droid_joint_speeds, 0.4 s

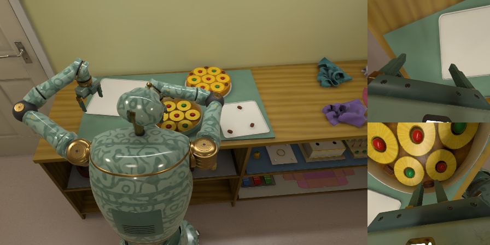R joints 105 16 -76 109 -137 132 98, 461 -26 72, -1 -2 -100, -81 -58 2, 28. L joints 137 62 -96 111 -117 129 66, 487 308 167, 0 1 -100, 89 -46 0, 110. Torso joints 148. Base. Camera -464 -189 1078, 67 3 -75, 2 -100 -2

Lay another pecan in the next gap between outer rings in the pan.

[-0.04, -0.04, -0.04, -0.02, -0.02, -0.05, 0.06, 0.75, 0.00, 0.00, 0.00, 0.00, 0.00, 0.00, 0.00, 0.00, 0.000, 0.000, 0.000, 0.000]
